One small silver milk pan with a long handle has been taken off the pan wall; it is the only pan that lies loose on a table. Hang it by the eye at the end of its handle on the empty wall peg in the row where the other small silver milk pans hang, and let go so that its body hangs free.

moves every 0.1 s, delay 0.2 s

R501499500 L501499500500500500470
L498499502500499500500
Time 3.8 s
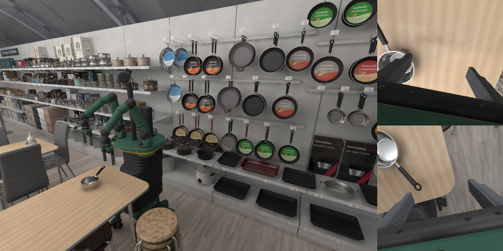C517 R261670657500600500419500558110e314564700 L332690601500600500581500442110e379568633

L494501506501498499500
R501498501 L486504512503495498500
L477507518505492497500
L468511524507489497500
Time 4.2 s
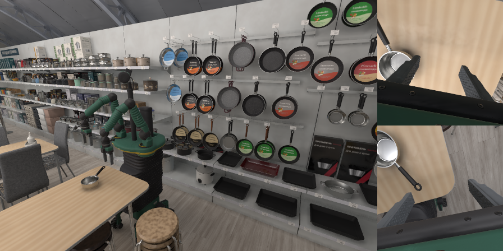C517 R261670657500600500419500558110e314564700 L330691602501600501583500444080e377568633

L462516528508487497500
L459521530509486497500e463524485
L459524530510486497500e464528482
L460527529510486498500e466531482
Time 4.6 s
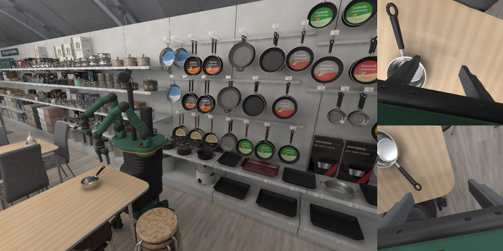C517 R261670657500600500419500558110e314564700 L316697612506599512591500458080e365574630

L461529529509486499500e468533483
L465527526508487499500e472532486
L470524522507490500500e478529488
L478518516505492501500e485523490
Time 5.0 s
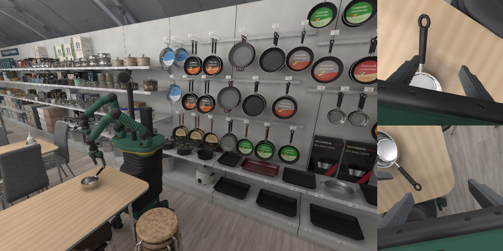C517 R261670657500600500419500558110e314564700 L299709625507596526597499478080e350587623

L486511510504494501500
L493505505
hold
hold
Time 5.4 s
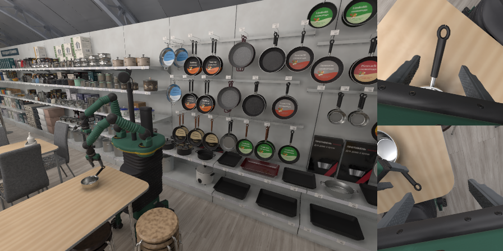C517 R261670658500600500419500558110e314564700 L290716631505594534599499488080e342597620

hold
hold
hold
L503497500
hold
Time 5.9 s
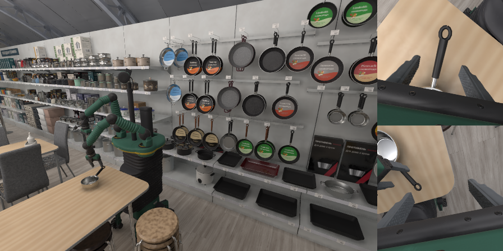C517 R261670657500600500419500558110e314564700 L289716631504594534599500488080e342598619

hold
hold
L500503502500500500478
L500509504
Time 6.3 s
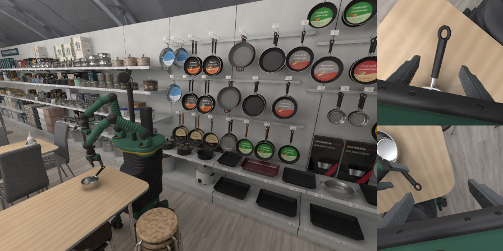C517 R261670658500600500419500558110e314564700 L290716631504594534599500488080e343597619

L499518506
L499526507
L499529508e489521495
L499529507e491521492
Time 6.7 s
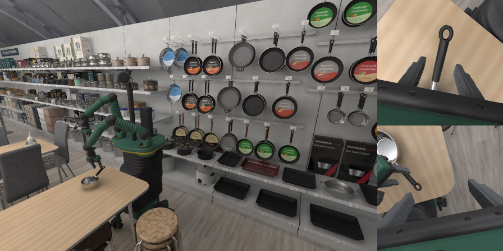C517 R261670658500600500419500558110e314564700 L289722633504594534599500488058e340600619

L501525506e492520493
L502520505
L501514503
L501508502
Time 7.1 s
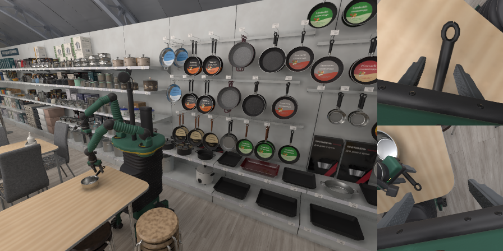C517 R261670657500600500419500558110e314564700 L289734636505594534599499488058e336609617

L501503501
hold
hold
L502498500500500500460
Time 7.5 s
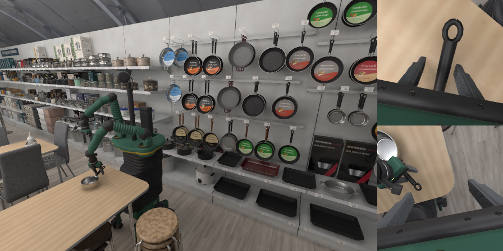C517 R261670658500600500419500558110e314564700 L289738636504594534599500488058e335612617

L502499500500500500460
L501499500500500500460
L501498500500500500460
hold
hold
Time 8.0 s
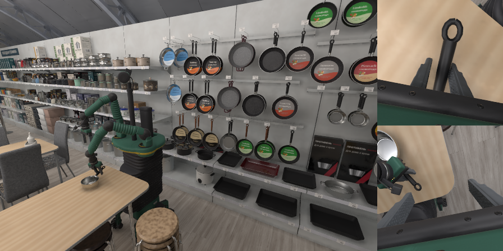C517 R261670658500600500419500558110e314564700 L289738636504594534599500488026e335612617

hold
L501494500
L501489500
L501481500
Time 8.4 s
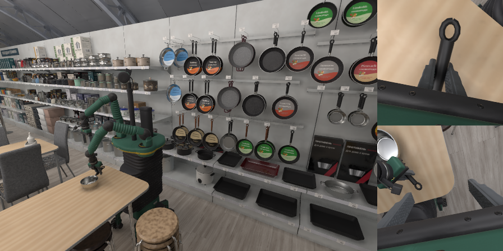C517 R261670657500600500419500558110e314564700 L289738636505594534599500488019e335612617

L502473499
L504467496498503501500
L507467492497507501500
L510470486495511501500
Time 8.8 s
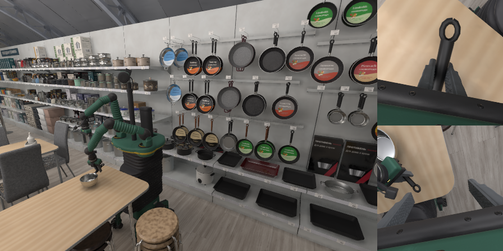C517 R261670657500600500419500558110e314564700 L289729636504594535599500488020e337607617

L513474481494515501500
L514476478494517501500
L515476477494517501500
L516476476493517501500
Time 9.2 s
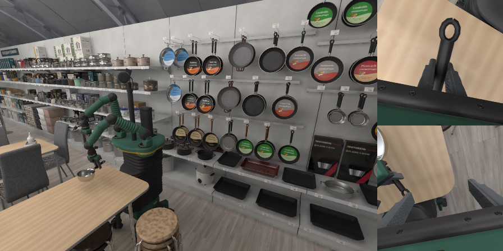C517 R261670657500600500419500558110e314564700 L293718630508596528595501470020e342598619

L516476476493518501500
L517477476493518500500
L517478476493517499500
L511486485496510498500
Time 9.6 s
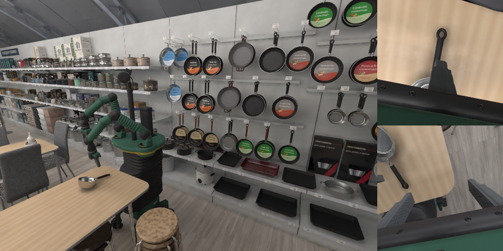C517 R261670658500600500419500558110e314564700 L299708619511598516584499446000e348590620

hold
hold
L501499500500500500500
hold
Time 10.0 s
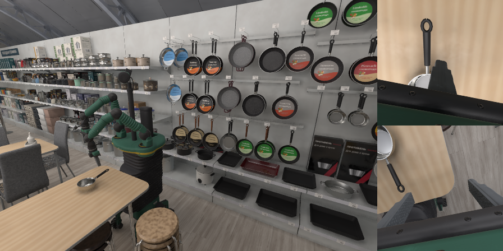C517 R261670657500600500419500558110e314564700 L303704614514598510577495437000e352586621

L501498501500500500540
L500503503501498500540
L499509505503496499540
L496519510506493498540
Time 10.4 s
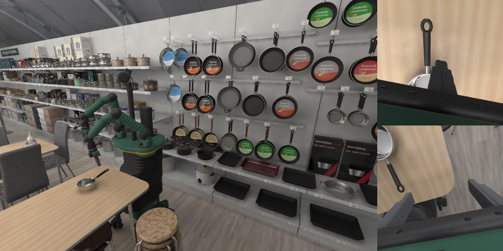C517 R261670658500600500419500558110e314564700 L303704614515598510577495437006e352586621

L493529515509490498530
L492535517509489498500
L493536516509489498500
L496534513506492499500
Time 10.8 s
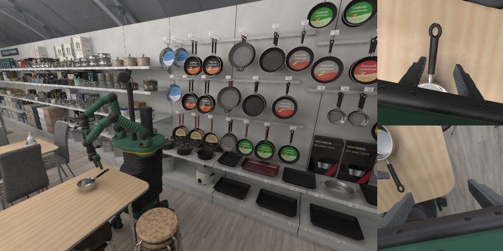C517 R261670658500600500419500558110e314564700 L300714619516596521584498446058e347593618

L499532508503496500500
L502529506501498500500
L502526504
L502520503500500501500
